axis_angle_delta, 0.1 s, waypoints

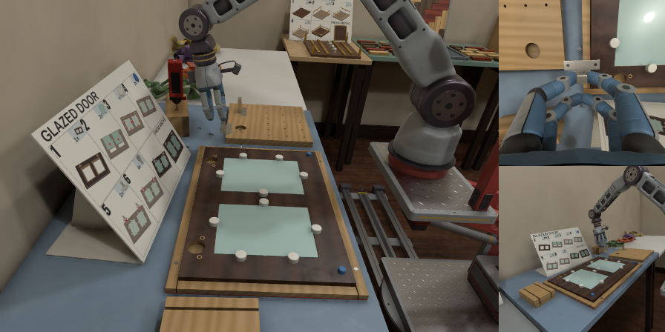R 867 -75 933, -21 0 -98, 0 100 0, 10, tips 18 -12 146, 18 13 146, -18 5 143, -18 -5 143. Base. Camera 800 875 1356, -3 -85 -53, -100 0 5

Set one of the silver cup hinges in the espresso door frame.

position: 1.7 5.0 0.5; rotation: 0.99 -0.11 -0.01 0.3; gripper: 0.0; thumb: 0.0 2.1 -1.1; index: 0.0 -3.0 -1.7; middle: 0.0 -2.1 -1.2; ring: 0.0 2.1 -1.2
base: 0.0 0.0 0.0
